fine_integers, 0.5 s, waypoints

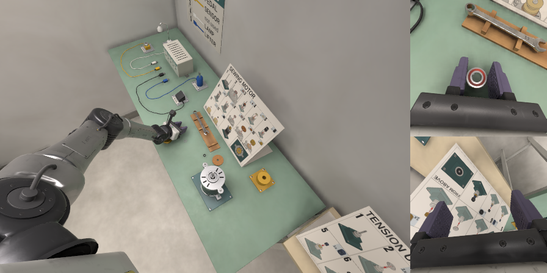R 326 -512 1108, 18 1 -98, -71 69 -13, 94. L 502 522 849, 83 0 -56, 0 -100 0, 34. Base. Head 45 61. Camera 206 46 1731, 34 34 -88, 71 -71 0
32628,-51158,110827,-11736,27268,-979,9400,50227,52213,84943,-27750,-47,-14669,3371,0,0,0,7867,10658

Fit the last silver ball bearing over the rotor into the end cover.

32597,-51178,110834,-11738,27271,-980,9400,47941,46995,90625,-27821,579,-14932,0,-3,0,2,7860,10658
